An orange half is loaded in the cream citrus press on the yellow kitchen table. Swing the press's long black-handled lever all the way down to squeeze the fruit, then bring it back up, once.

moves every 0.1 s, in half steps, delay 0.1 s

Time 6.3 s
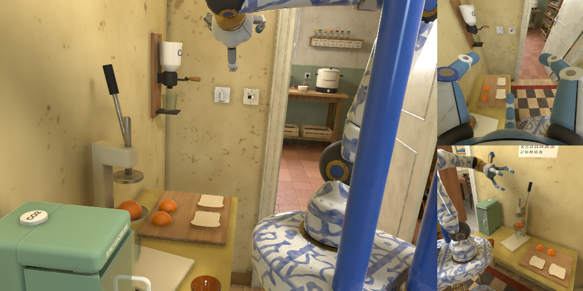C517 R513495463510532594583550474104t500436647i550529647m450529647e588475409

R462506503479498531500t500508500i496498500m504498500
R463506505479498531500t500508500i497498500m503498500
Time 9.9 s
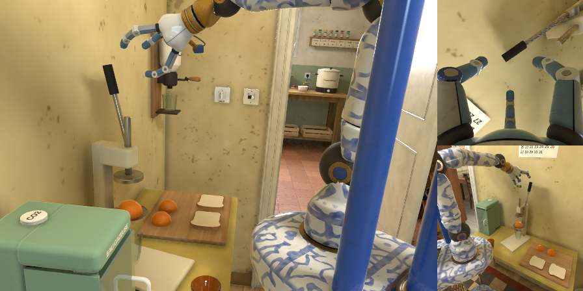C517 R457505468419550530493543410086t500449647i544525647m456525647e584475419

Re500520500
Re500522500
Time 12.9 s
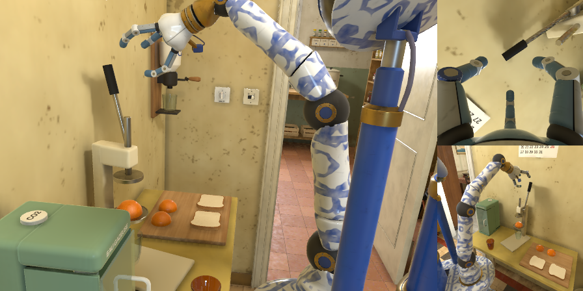C517 R457505468419550530493544410086t500449647i544525647m456525647e565529431

hold
hold
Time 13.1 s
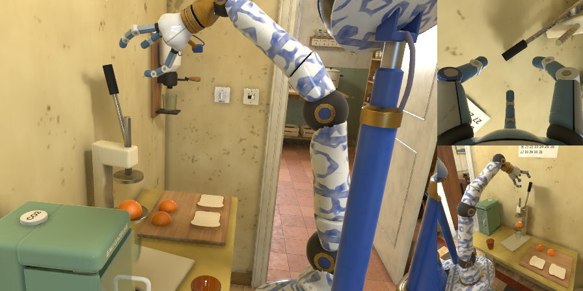C517 R457505468419550530493544410086t500449647i544525647m456525647e565529431

R493504504486508502500
R484506507473516506500
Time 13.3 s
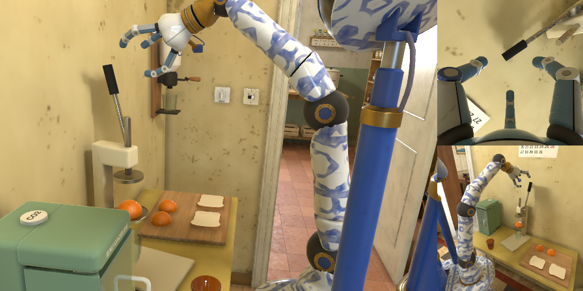C517 R457505468419550530491540409086t500449647i544525647m456525647e564529431

R476510509469518508500
R474510511470518509500t500502500i499499500m501499500
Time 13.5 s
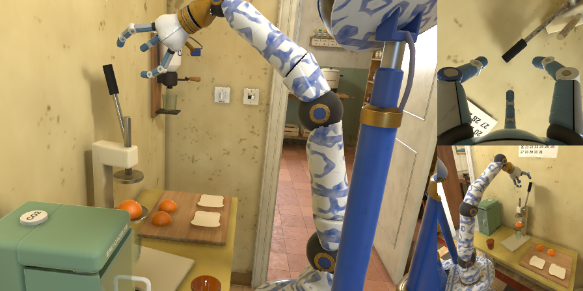C517 R454506469420552529483528405086t500449647i544525647m456525647e561530433

R470512512470520509500t500505500i494496500m506496500
R466516513469520508500t500502500i498499500m502499500
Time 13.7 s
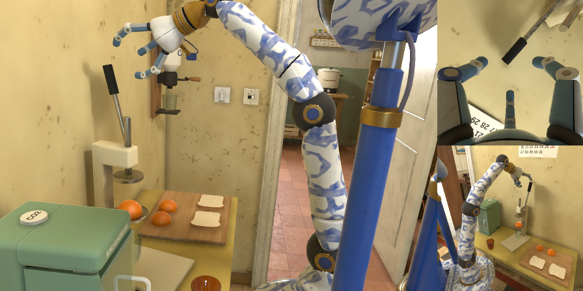C517 R451508471420552530475516404082t500451647i543524647m457524647e558531434

R464518512470518506500t500504499i495497499m505497499
R464518515471518508500t500502500i499500500m501500500
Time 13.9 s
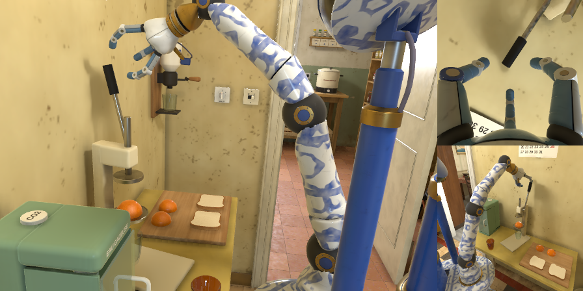C517 R447510472421554529468504405078t500452647i540523647m460523647e553533436

R464520515470518509500t500504499i494497499m506497499
R464524515470518509500t500502500i498499500m502499500
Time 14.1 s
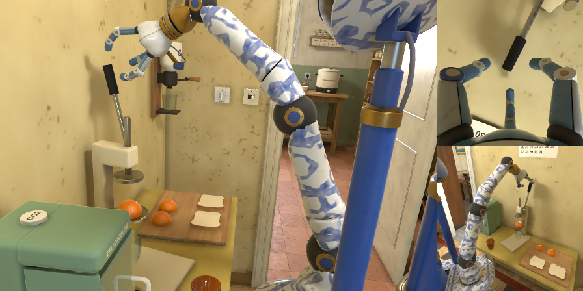C517 R443512474421554528462491408074t500454646i539522646m461522646e549535438

R467528515471520508500t500503500i497498500m503498500
R470530512471520508500t500509499i490494498m510494498
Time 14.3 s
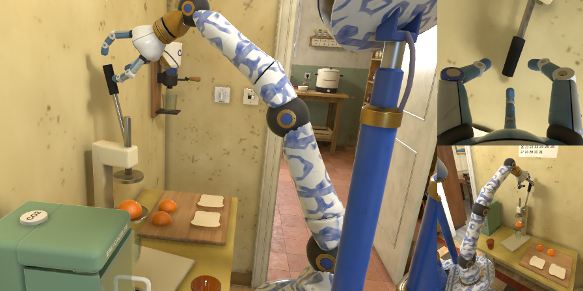C517 R439515476421555528455480413070t500456646i537521646m463521646e546536439

R473530509470518509500t500504500i497498500m503498500
R479530509471516508500t500504500i495497500m505497500
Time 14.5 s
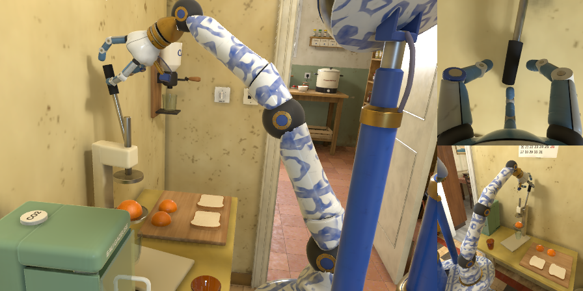C517 R436519477421555527450468419060t500461646i531518645m467520646e545537440

R486528508480512505500t500507499i491495498m512493498
R491522503489508503500t500515496i482489493m520488493
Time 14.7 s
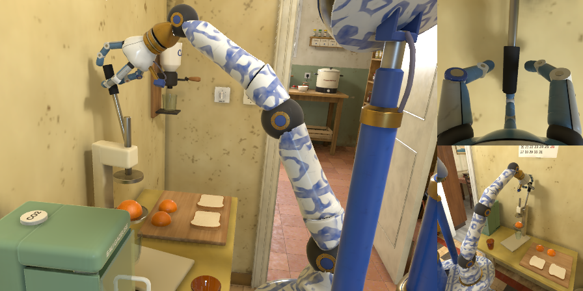C517 R434522478421556526447460425055t500463646i529517645m470518646e545537440

R497510500t500519494i478487491m523487490
R500504500499500501500t500495502i508505503m493504502
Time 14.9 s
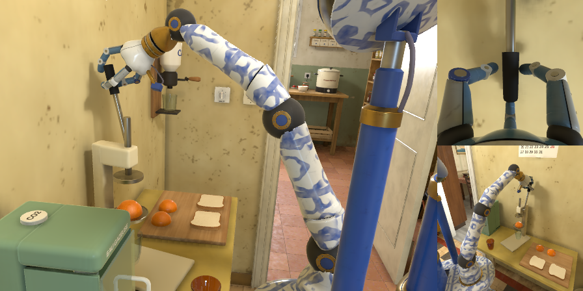C517 R434523478421556526446459427028t500475642i516509640m481511642e545536440

Ri516509506m485508505
Ri517510506m480511507
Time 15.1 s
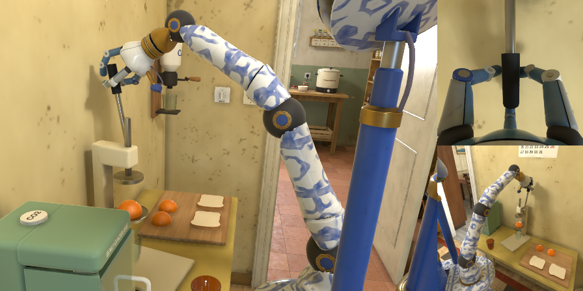C517 R434524478421556526446458427044t500468645i524514645m474515645e546536440

Rm493504502
Rm500501500
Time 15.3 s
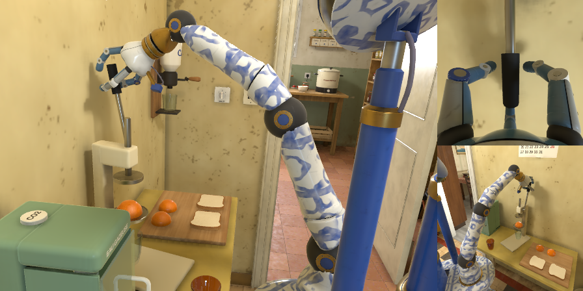C517 R434524478421556526446458427059t500464646i531518646m465520647e546536440

R513496496t500502500i498499500m504498499
R531490490t500508498i489494497m512493497
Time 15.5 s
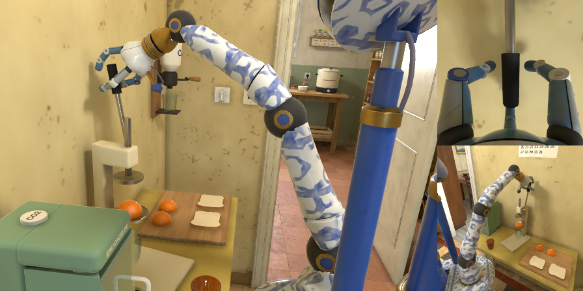C517 R435523477421556526446458427057t500464647i531518646m467519647e547535439

R556486483t500504500i497498500m504497500
R573486478t500503499i497498499m504497499
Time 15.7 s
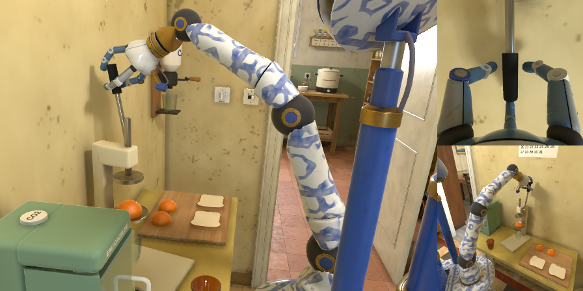C517 R440522475421555526447458427047t500469646i525515645m471517646e554532437

R587492473t500505499i494496498m510494497
R596502470t500513496i484491494m519489493
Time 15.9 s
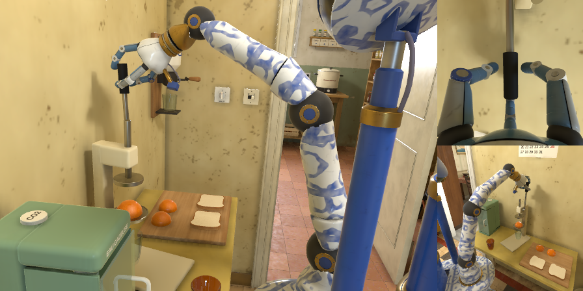C517 R449521472421555526447458426045t500470645i525514645m472516646e564529432

R603514469t500511497i486492495m516490494
R600524469t500510496i487492494m515491493
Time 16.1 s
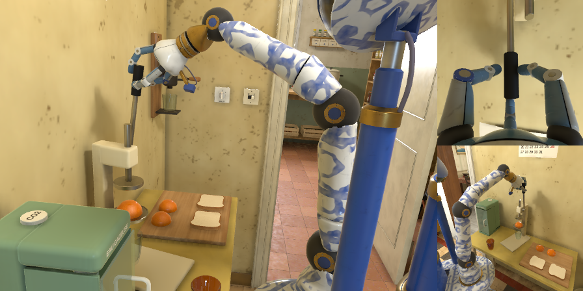C517 R461522468420555526447458426027t500479643i519511643m481511643e576528424

R596536473t500505498m510494495
R590546476500500500500t500506497i487492493m509495495
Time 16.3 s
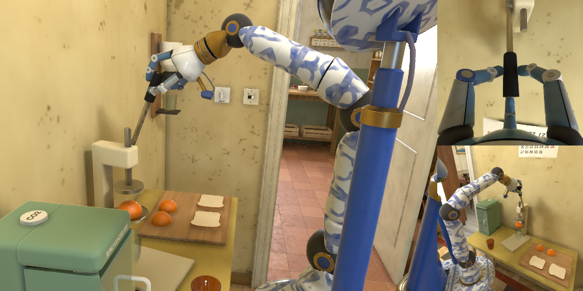C517 R471527465420555526447458426024t500480643i518511643m485508641e587529417

R581554478t500512496i481489491m512494495
R574562479i481488490m511494496e582524464
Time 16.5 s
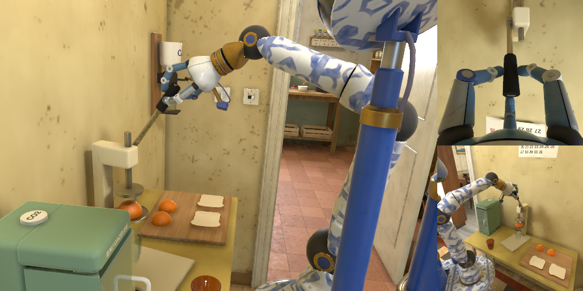C517 R480533462420554526448457426021t500481642i518511643m486508641e597531411

R554550487i482487490m510495497e563520485
R527524497i482486488e535510511
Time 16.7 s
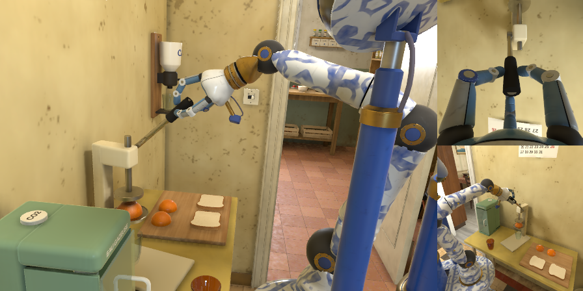C517 R486539460420554526448458426020t500482643i518512644m487507642e605533409

Ri481485488e518502527
Ri481484488e512498533
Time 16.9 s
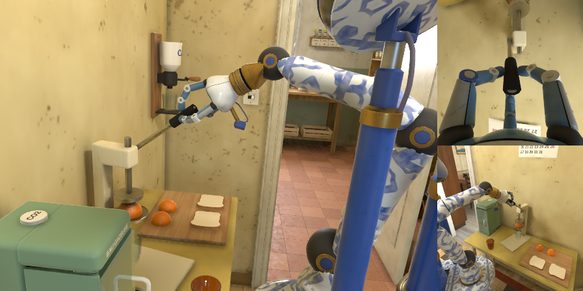C517 R487540460420554526448458426020t500482643i518512644m488507642e607534412

R506506503500502500500e518502527
R523532498i482483487
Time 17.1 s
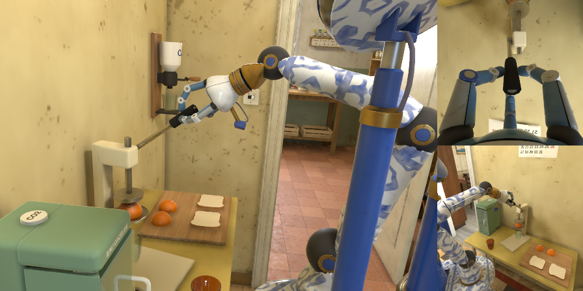C517 R487541459420554526447457427020t500482643i518512645m488507642e609534415

R533546494m508496496
R520528498e529512508
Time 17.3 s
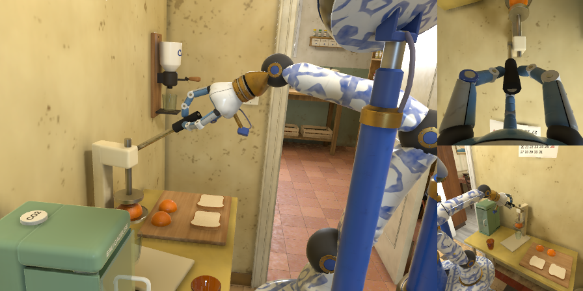C517 R491546458420553526447457427020t500482643i518512645m488507642e614536413

Re515504524
R504502504t501511495i482483487m508498497
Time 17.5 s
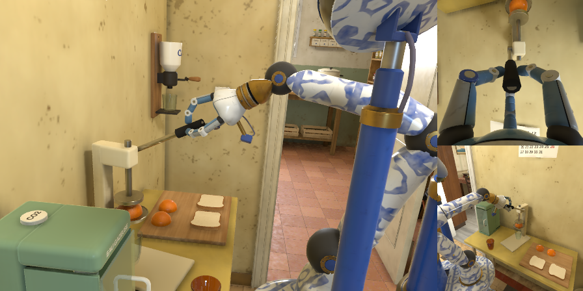C517 R491547458420553526447457427020t500482643i518512645m488507641e616537416

R511518500501500499500e517508509
R517530500i482482486m507498497
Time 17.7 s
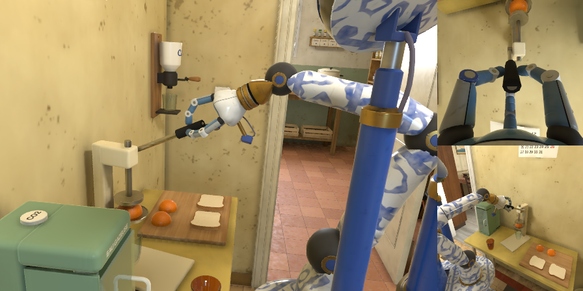C517 R492549458420553527447457427020t500482644i518512645m488507641e617538417

R513520502500500500500
R504504504500500500500
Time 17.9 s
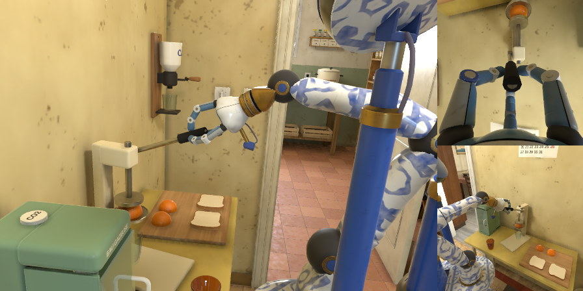C517 R494552457419553527448457426020t500482644i518512645m488507641e619539417

Rt501511494i481481485m506498498
R501496504t501511494i482481486m505499499
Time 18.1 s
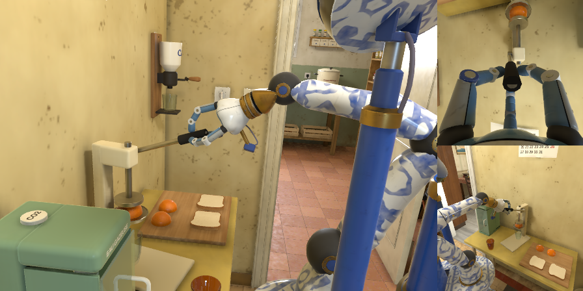C517 R494552457419553526448457426020t500482644i518512645m488507641e619539417

R503498503
R507508499500502500500
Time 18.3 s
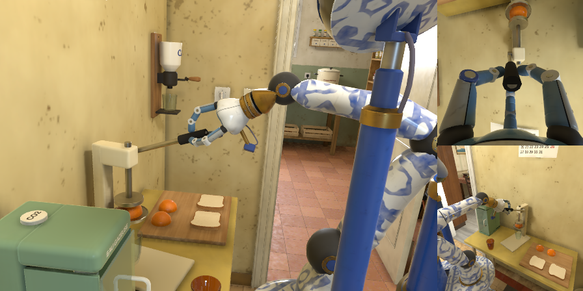C517 R494553457419553526448457426020t500482643i518511645m488508642e620539417

R513522493t501511494i481480484
R516540493501502499500
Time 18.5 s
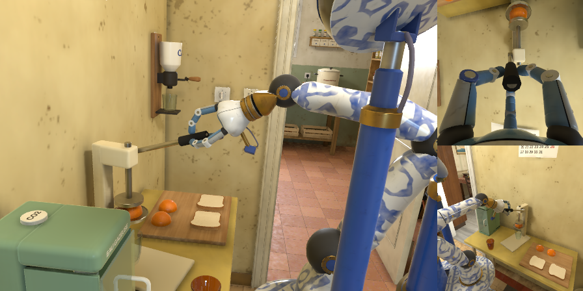C517 R495555457419552527447457427021t500482643i517510644m485509643e621540415

R514558495t501511494i481483485m509497496
R509572497500500497500t501507497i484495491m519490491
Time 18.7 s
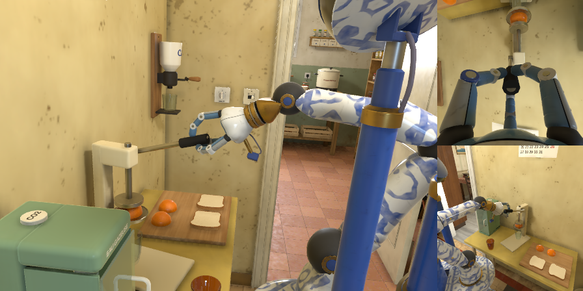C517 R497559456419551528447457427019t500488640i509495636m474516646e624542414

R501582499500500497500t500502499i493506500m526484487e513508505
R497584500e505502511
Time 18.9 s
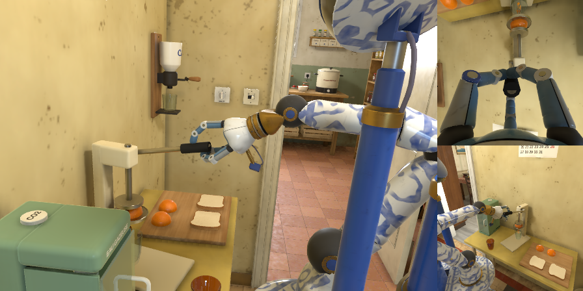C517 R498567456418549529448456427020t500488640i510496637m473517646e627544414

R490580501
R484574504m526483489
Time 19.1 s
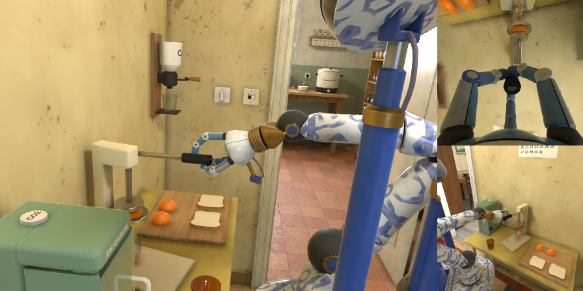C517 R499574456417548529449456426022t500488641i512496640m473518645e628544414

R479566504497500491500t500499500i494508499m521486493
R479560504t500495502i498510501m516488496
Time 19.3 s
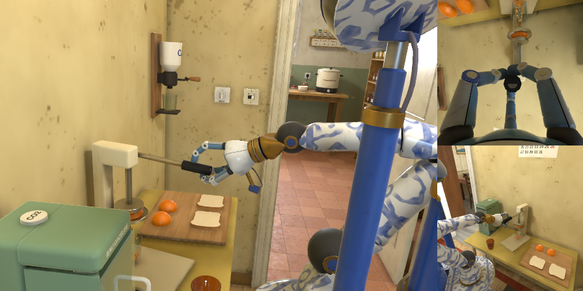C517 R498579456417547529449455426025t500487641i514496641m472518645e627544414

R477552505t500492504i502513504m511491499
R479542506t500493503
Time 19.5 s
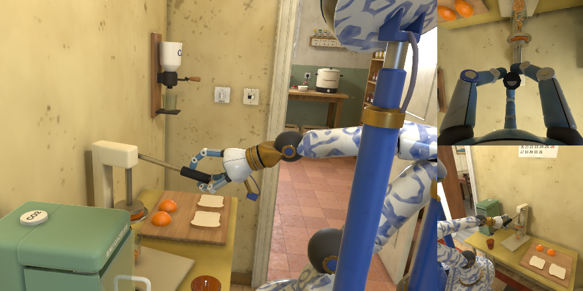C517 R497583456417547529449456426031t500482643i518504644m471517645e626543414

R481536507497500491500i499505501m512493499
hold
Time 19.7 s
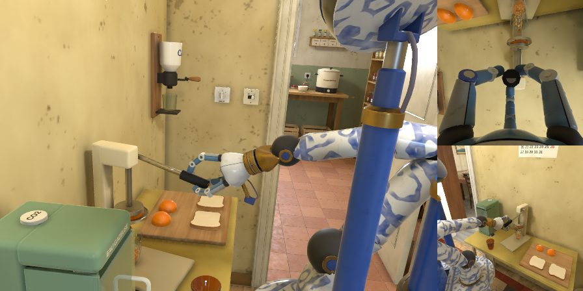C517 R496586456417547529449455426036t500479645i518509645m469518647e624542414

R489516503
hold
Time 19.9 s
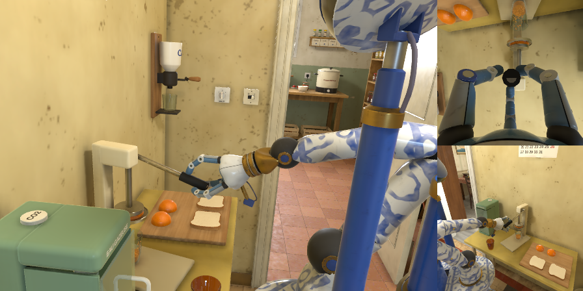C517 R496586456417547529449455426037t500478645i517510645m468519647e624542414

Ri500500499
hold
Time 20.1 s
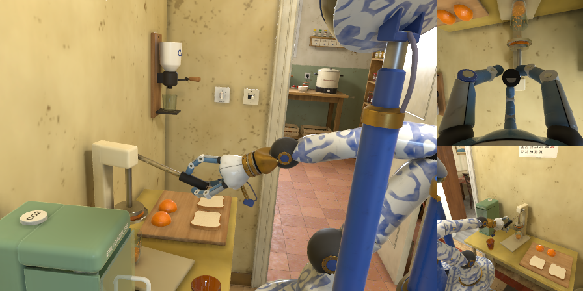C517 R496586456417547529449455426037t500478645i517510645m468519647e624542414

hold
hold
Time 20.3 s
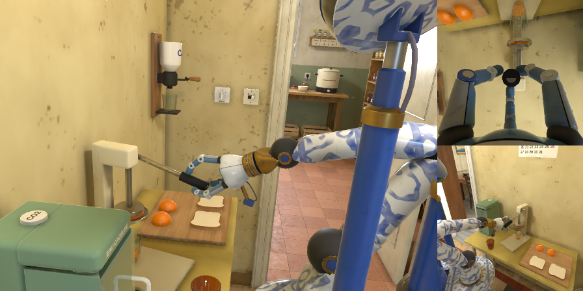C517 R496586456417547529449455426037t500478645i518510644m468519647e624542414

hold
hold
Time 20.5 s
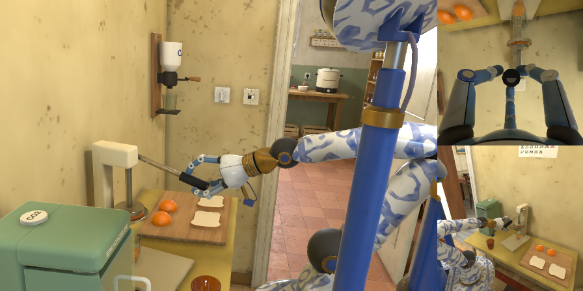C517 R496586456417547529449455426037t500478645i518510644m468519647e624542414

hold
hold
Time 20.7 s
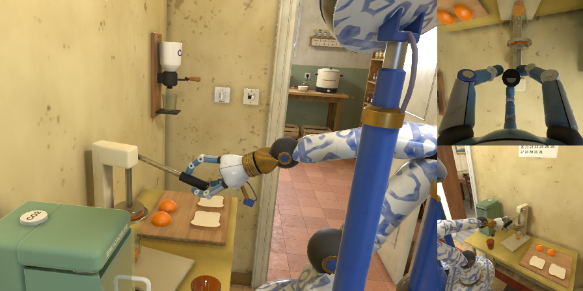C517 R496586456417547529449455426037t500478645i518510644m468519647e624542414

hold
hold
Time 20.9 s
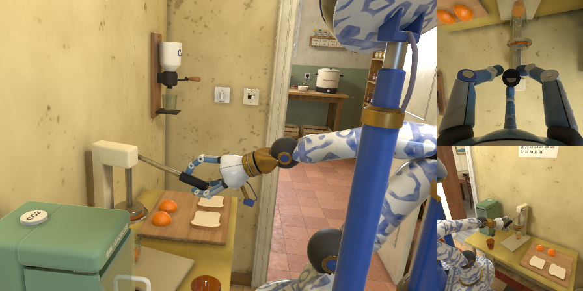C517 R496586456417547529449455426037t500478645i518510644m468519647e624542414

hold
hold
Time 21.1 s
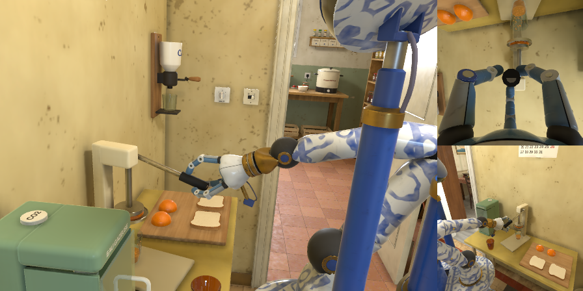C517 R496586456417547529449455426037t500478645i518510644m468519647e624542414

hold
hold
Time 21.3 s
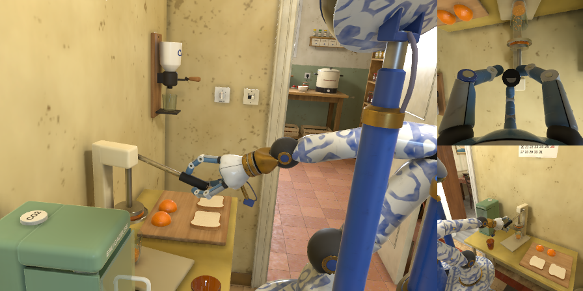C517 R496586456417547529449455426037t500478645i518510644m468519647e624542414

hold
hold
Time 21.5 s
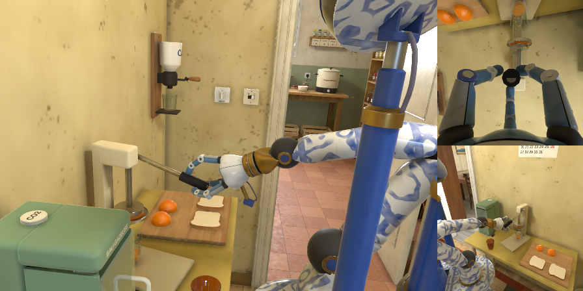C517 R496586456417547529449455426037t500478645i518510644m468519647e624542414

hold
hold
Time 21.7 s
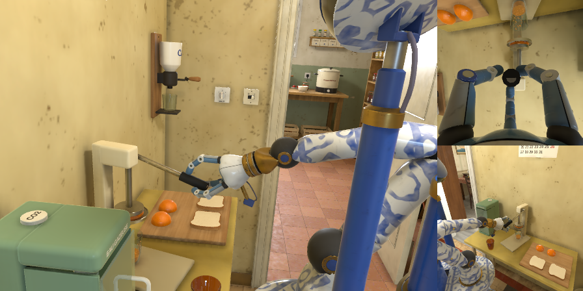C517 R496586456417547529449455426037t500478645i518510644m468519647e624542414

hold
hold
